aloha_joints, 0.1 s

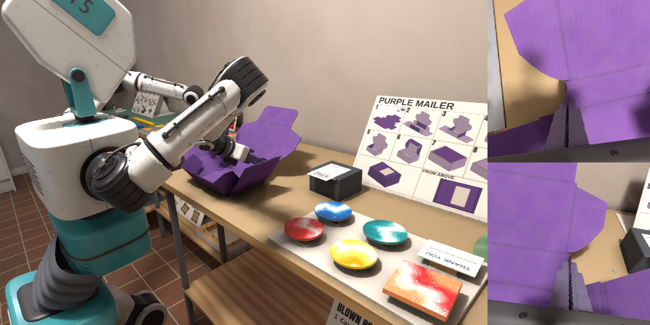R joints 123 15 -128 116 49 -68 119, 573 -81 67, 82 -6 -57, -7 -100 0, 2. L joints 124 29 -126 93 106 -54 48, 584 133 63, 38 -13 -92, -15 -98 8, 2. Torso joints 205. Base. Camera -133 -814 460, 60 72 -35, 74 -66 -8
[2.171, 0.508, -2.198, 1.623, 1.842, -0.936, 0.846, 0.02, 2.150, 0.269, -2.232, 2.024, 0.858, -1.185, 2.085, 0.02, 0.205, 0.000, 0.000, 0.000]

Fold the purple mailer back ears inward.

[2.171, 0.508, -2.198, 1.623, 1.843, -0.936, 0.846, 0.00, 2.148, 0.265, -2.234, 2.027, 0.848, -1.193, 2.093, 0.33, 0.205, 0.000, 0.000, 0.000]
